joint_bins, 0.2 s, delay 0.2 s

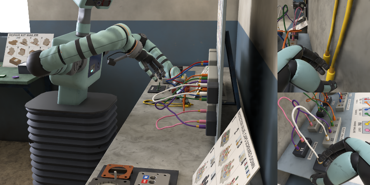R joints -1 99 29 97 -80 71 85, 488 -451 347, 58 -20 -79, 32 95 0, 27, tips 13 19 105, 18 59 105, 3 59 105. L joints 62 79 -89 90 -4 30 10, 532 309 17, 62 -14 -77, 6 99 -13, 23, tips 13 -21 104, 18 -57 106, 3 -57 106. Torso joints 216. Base. Camera 689 -1703 659, -20 94 -28, 98 21 -2

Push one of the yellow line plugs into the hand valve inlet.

128 128 127 128 129 128 128 87 128 128 128 128 128 128 128 128 128 128 127 128 127 128 128 128 75 128 128 128 128 128 128 128 128 128 128 128 128 128
